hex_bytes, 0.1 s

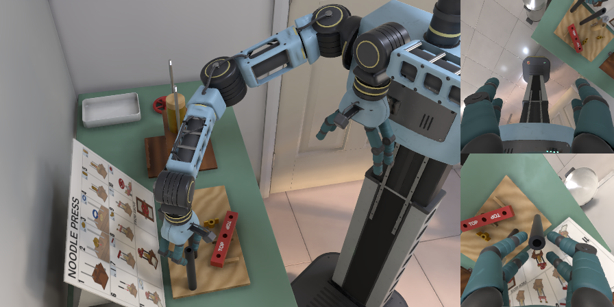R -105 913 592, 0 100 0, -52 1 -86, 28, tips 18 -22 132, 19 23 131, -19 22 131, -19 -22 131. L 246 611 633, 0 100 0, -70 0 71, 112, tips 19 66 131, 19 -66 131, -19 -66 131, -19 66 131. Base. Camera 1083, 1 71 71, 100 -1 0

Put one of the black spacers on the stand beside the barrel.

803804805800800800D4580080080080080080080080080080080C803800800800800800800000800800800800800800800800800800800800800800800
